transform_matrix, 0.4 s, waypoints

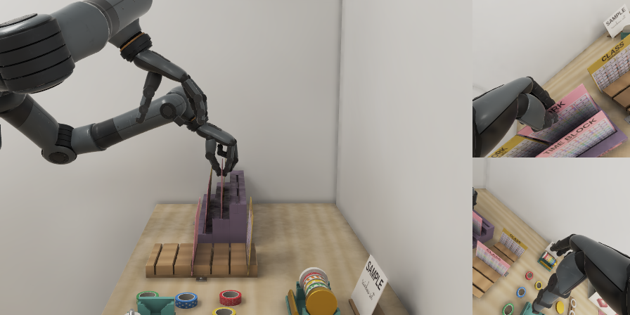R 505 -25 375, 0 0 -100, 100 0 0, 96, tips 17 -13 122, 29 106 123, 6 107 125, -18 107 121. L 630 345 186, 5 2 -100, -99 11 -5, 0, tips 17 -38 123, 24 -51 124, 6 -51 124, -14 -42 57. Camera 541 -1160 502, 8 98 -18, 100 -8 0
right matrix: 0.000 1.000 0.000 0.505 1.000 0.000 0.000 -0.025 0.000 0.000 -1.000 0.375; gripper: 0.096; thumb: 0.017 -0.013 0.122; index: 0.029 0.106 0.123; middle: 0.006 0.107 0.125; ring: -0.018 0.107 0.121
left matrix: -0.105 -0.993 0.055 0.630 -0.994 0.106 0.017 0.345 -0.022 -0.053 -0.998 0.186; gripper: 0.000; thumb: 0.017 -0.038 0.123; index: 0.024 -0.051 0.124; middle: 0.006 -0.051 0.124; ring: -0.014 -0.042 0.057

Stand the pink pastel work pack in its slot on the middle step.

right matrix: 0.000 1.000 0.000 0.505 1.000 0.000 0.000 -0.024 0.000 0.000 -1.000 0.375
left matrix: -0.105 -0.993 0.051 0.631 -0.994 0.105 -0.011 0.350 0.005 -0.052 -0.999 0.175; thumb: 0.019 -0.051 0.118; index: 0.023 -0.043 0.121; middle: 0.006 -0.046 0.121; ring: -0.013 -0.042 0.057
